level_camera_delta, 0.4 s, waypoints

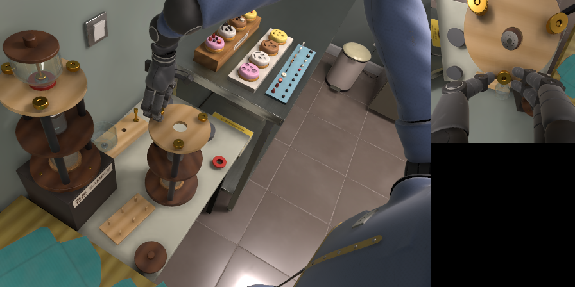R -35 718 690, 0 100 0, -36 0 -93, 33, tips 0 -28 176, 15 27 179, -15 28 178. Camera 1816, 14 77 62, 98 -18 0

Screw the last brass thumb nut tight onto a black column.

R499500500500407501501t500500500i500500500m500500500
